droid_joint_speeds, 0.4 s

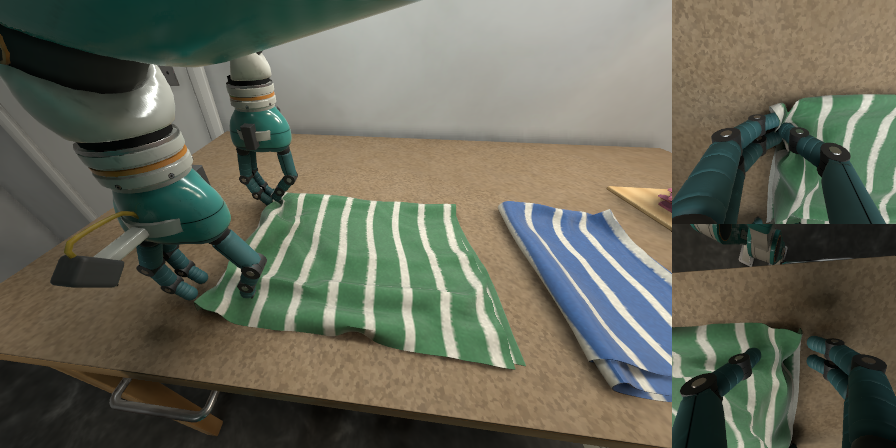R joints 93 -15 -86 68 81 -78 -12, 242 246 826, 1 0 -100, -41 91 -1, 50, tips 0 -34 146, 12 33 147, -12 33 146. L joints 84 75 -101 106 -93 58 -17, 419 322 831, 3 1 -100, 40 -92 0, 0, tips 0 3 145, 12 -10 148, -12 -9 148. Torso joints 487. Base. Head 31 40. Camera 181 44 1053, 65 40 -64, 52 -85 0

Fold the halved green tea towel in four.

[0.00, -0.03, 0.01, -0.04, 0.00, 0.00, -0.01, 0.60, 0.000, 0.000, 0.000, 0.000, 0.000, 0.000, 0.000, 0.000, 0.000, 0.00, 0.00, 0.00, 0.00, 0.00, 0.00, 0.00, 1.00, 0.000, 0.000, 0.000, 0.000, 0.000, 0.000, 0.000, 0.000, 0.000, 0.000, 0.000, 0.000, 0.000, 0.00, 0.00]
